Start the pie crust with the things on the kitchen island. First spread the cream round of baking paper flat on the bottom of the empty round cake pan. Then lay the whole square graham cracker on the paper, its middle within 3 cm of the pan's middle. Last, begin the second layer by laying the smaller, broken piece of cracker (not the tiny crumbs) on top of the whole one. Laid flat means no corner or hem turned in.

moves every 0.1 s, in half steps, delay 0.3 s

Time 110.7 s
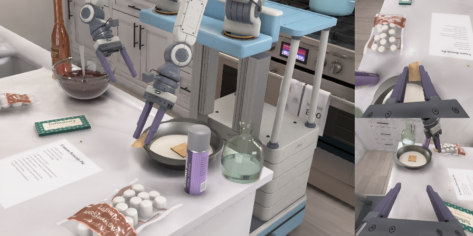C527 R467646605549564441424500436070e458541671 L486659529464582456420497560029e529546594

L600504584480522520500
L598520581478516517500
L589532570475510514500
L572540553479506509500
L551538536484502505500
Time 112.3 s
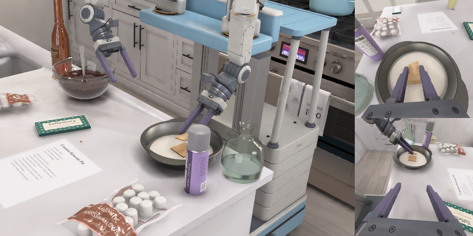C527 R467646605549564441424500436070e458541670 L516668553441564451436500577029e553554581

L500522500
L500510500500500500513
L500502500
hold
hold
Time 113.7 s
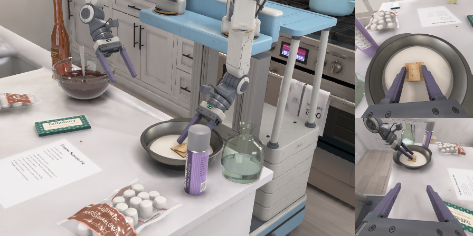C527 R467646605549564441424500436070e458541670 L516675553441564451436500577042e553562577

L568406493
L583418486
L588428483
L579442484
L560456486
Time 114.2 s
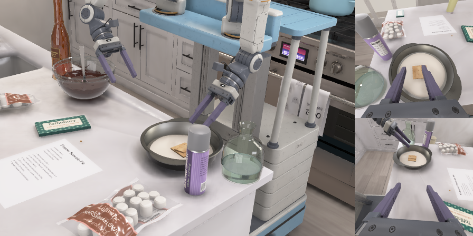C527 R467646605549564441424500435070e458541670 L526656553441564451436500576042e562544587

L537474492
hold
hold
hold
hold
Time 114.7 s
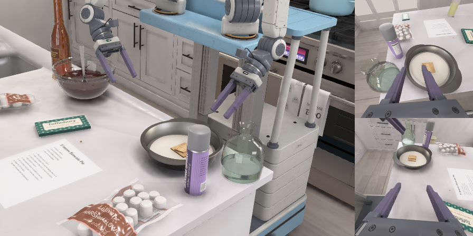C527 R467646605549564441424500436070e458541670 L539646550441564451436500577042e573533597

hold
hold
L500500500
hold
hold
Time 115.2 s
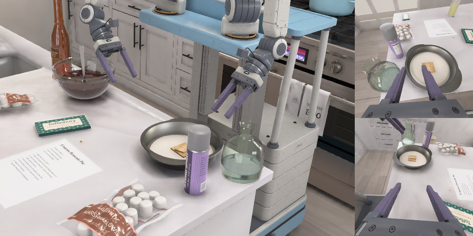C527 R467646605549564441424500436070e458541670 L540646550441564451436500577042e574533598

hold
hold
hold
hold
hold
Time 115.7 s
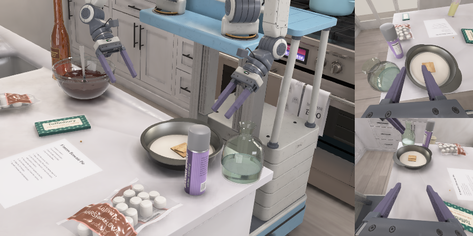C527 R467646605549564441424500436070e458541670 L540646550441564451436500577042e574533598

done
